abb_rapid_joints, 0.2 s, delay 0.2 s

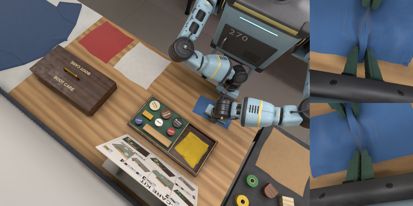R joints 93 1 -111 112 -136 88 117, 337 55 16, 43 3 -90, 6 -100 0, 3. L joints 104 18 -112 90 97 -69 -107, 426 64 15, -20 -1 -98, -6 100 0, 14. Torso joints 466. Base. Camera 926 -31 969, -37 -19 -91, -56 82 6
T_ROB_R: MoveAbsJ [93.1,0.7,-111.2,112.2,-136.4,88.0,117.0], vmax, fine, tool0;
T_ROB_R: g_MoveTo 2.7;
T_ROB_L: MoveAbsJ [103.6,18.1,-111.9,90.4,96.6,-69.5,-106.9], vmax, fine, tool0;
T_ROB_L: g_MoveTo 13.8;
Set_torso [465.8];
Set_base [0.0,0.0,0.0];

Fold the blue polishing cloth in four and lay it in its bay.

T_ROB_R: MoveAbsJ [93.0,0.8,-111.4,112.0,-136.3,87.8,116.8], vmax, fine, tool0;
T_ROB_R: g_MoveTo 2.8;
T_ROB_L: MoveAbsJ [103.3,17.8,-112.0,89.9,96.8,-69.7,-107.2], vmax, fine, tool0;
T_ROB_L: g_MoveTo 9.8;
